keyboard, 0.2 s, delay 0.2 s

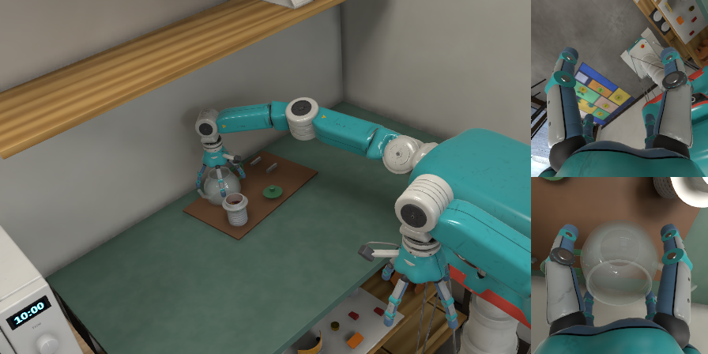R -264 1027 1416, 1 100 1, -98 1 -18, 126, tips 0 -72 123, 73 0 123, 0 72 123, -73 0 123. L 178 765 653, 0 100 0, -60 0 80, 126, tips 0 73 123, 73 0 123, 0 -73 123, -73 0 123. Base. Camera 1109, -7 59 81, 99 12 0

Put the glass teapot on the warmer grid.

R> f6
